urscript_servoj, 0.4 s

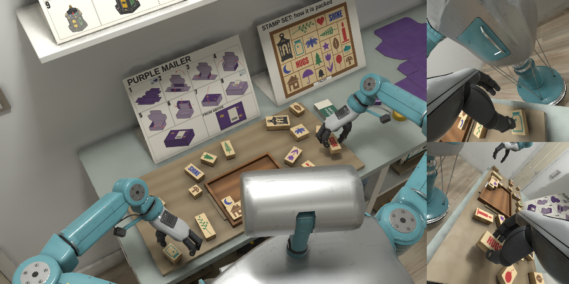R joints 110 69 -108 78 132 -72 -80, 504 -394 85, 0 -1 -100, 17 98 0, 27, tips 15 26 124, 22 68 125, 4 68 125. L joints 104 58 -96 119 125 -74 -75, 355 180 101, 0 0 -100, 64 77 0, 66, tips 16 -6 125, 21 -87 125, 4 -87 126. Torso joints 231. Base. Camera -226 267 1182, 61 -22 -76, -39 -92 -5
servoj([1.9209, 1.2005, -1.8843, 1.3678, 2.2985, -1.2505, -1.4012]) # right
rq_move(184) # right
set_thumb([0.015, 0.026, 0.124]) # right
set_index([0.022, 0.068, 0.125]) # right
set_middle([0.004, 0.068, 0.125]) # right
servoj([1.8143, 1.0071, -1.6750, 2.0750, 2.1888, -1.2969, -1.3140]) # left
rq_move(79) # left
set_thumb([0.016, -0.006, 0.125]) # left
set_index([0.021, -0.087, 0.125]) # left
set_middle([0.004, -0.087, 0.126]) # left
set_torso([0.231])
set_base([0.000, 0.000, 0.0000])

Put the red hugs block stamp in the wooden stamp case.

servoj([2.0009, 1.2475, -1.9104, 1.8346, 1.9574, -0.8749, -0.5969]) # right
rq_move(222) # right
set_thumb([0.016, 0.036, 0.122]) # right
set_index([0.021, 0.063, 0.124]) # right
set_middle([0.004, 0.063, 0.124]) # right
rq_move(80) # left
set_thumb([0.016, -0.007, 0.125]) # left
